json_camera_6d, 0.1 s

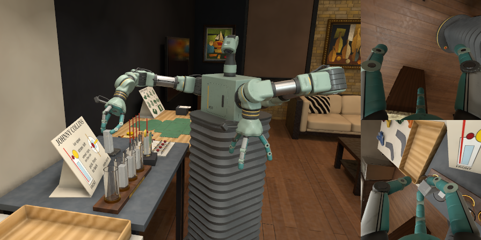R -315 38 1228, -24 86 -46, 23 51 83, 35, tips 0 -31 147, 21 11 150, -19 10 149. L 242 135 1033, -1 96 26, -54 -23 81, 142, tips 0 82 147, 71 -41 147, -71 -41 147. Base. Camera 670, 1 -97 -26
{"right": {"position": [-0.315, 0.038, 1.228], "rotation": [-0.945, -0.092, 0.315, 0.228, 0.508, 0.831], "gripper": 0.035, "thumb": [0.000, -0.031, 0.147], "index": [0.021, 0.011, 0.150], "middle": [-0.019, 0.010, 0.149]}, "left": {"position": [0.242, 0.135, 1.033], "rotation": [-0.841, 0.133, -0.524, -0.541, -0.229, 0.810], "gripper": 0.142, "thumb": [0.000, 0.082, 0.147], "index": [0.071, -0.041, 0.147], "middle": [-0.071, -0.041, 0.147]}, "base": [0.000, 0.000, 0.000]}

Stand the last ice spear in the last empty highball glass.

{"right": {"position": [-0.293, 0.062, 1.163], "rotation": [-0.970, -0.067, 0.235, 0.170, 0.508, 0.844], "gripper": 0.020, "thumb": [0.000, -0.031, 0.146], "index": [0.015, 0.009, 0.148], "middle": [-0.014, 0.009, 0.148]}, "left": {"position": [0.242, 0.135, 1.033], "rotation": [-0.841, 0.133, -0.524, -0.541, -0.229, 0.809], "gripper": 0.142, "thumb": [0.000, 0.082, 0.147], "index": [0.071, -0.041, 0.147], "middle": [-0.071, -0.041, 0.147]}, "base": [0.000, 0.000, 0.000]}
